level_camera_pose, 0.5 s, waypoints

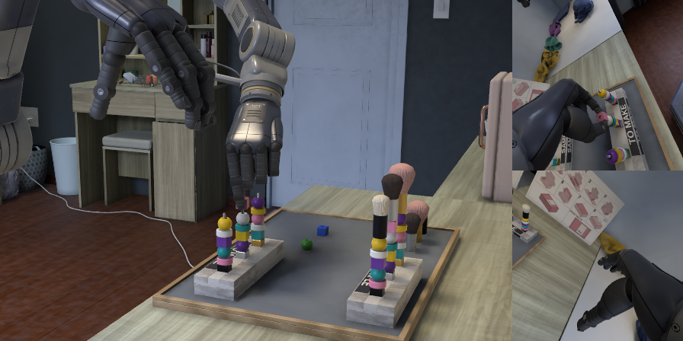R -102 100 703, 0 100 0, 92 0 -38, 96, tips 15 -12 123, 21 106 124, 4 106 125, -13 107 122, -28 104 102. L -17 268 1014, 0 100 0, 16 0 99, 5, tips 15 -32 124, 16 -59 125, 6 -44 66, -10 -42 58, -22 -41 53. Base. Camera 1198, 0 22 98, 100 -1 0
R475525426500600500592500462096t500500500i500500500m500500500r500500500l500500500 L496567503500600500516500599005t500500500i500500500m500500500r500500500l500500500 B500500500

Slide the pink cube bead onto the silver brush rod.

L496569504500600500516500599000t501495499i501505498r500501500
